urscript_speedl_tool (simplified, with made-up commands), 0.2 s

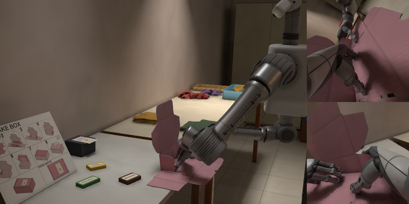R 166 615 1815, -54 46 -71, -84 -28 46, 77, tips 11 2 133, 25 97 135, 7 94 135, -12 95 131. L 136 635 1673, -41 90 16, -25 6 -97, 104, tips 8 13 132, 24 -114 134, 7 -113 136, -11 -113 131. Base. Camera 1429, 0 19 98, 100 -2 0

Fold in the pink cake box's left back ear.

right: speedl(in_tool([-0.004, -0.010, 0.035, -0.26, -0.11, 0.05]), a=5)
right: rq_move(64)
right: set_thumb([0.002, 0.029, 0.007])
right: set_index([0.000, 0.000, 0.000])
right: set_middle([0.000, 0.000, 0.000])
right: set_ring([0.000, -0.016, 0.001])
left: speedl(in_tool([0.000, 0.001, 0.000, 0.00, 0.00, 0.00]), a=5)
left: rq_move(21)
left: set_thumb([0.000, -0.006, 0.003])
left: set_index([0.000, 0.000, 0.000])
left: set_middle([0.000, 0.000, 0.000])
left: set_ring([0.000, 0.000, 0.000])
set_base([0.000, 0.000, 0.00])
